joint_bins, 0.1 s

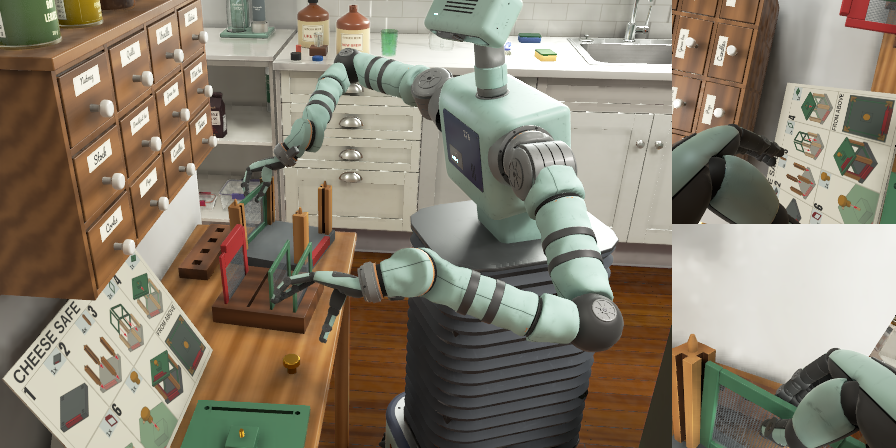R joints 71 84 -79 124 42 -62 144, 538 -273 875, 32 37 -88, 84 -53 8, 9, tips 12 29 105, 17 50 106, 3 50 105. L joints 9 61 3 121 48 -40 6, 544 350 939, 69 16 -71, -64 58 -50, 81, tips 13 10 103, 18 -89 104, 3 -90 105. Torso joints 195. Base. Camera 712 1263 1583, -22 -86 -45, -97 24 0

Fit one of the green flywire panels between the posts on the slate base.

129 132 127 129 133 130 123 108 128 123 128 128 132 128 128 133 128 128 128 128 128 128 128 128 255 128 128 128 128 128 128 128 128 128 128 128 128 128
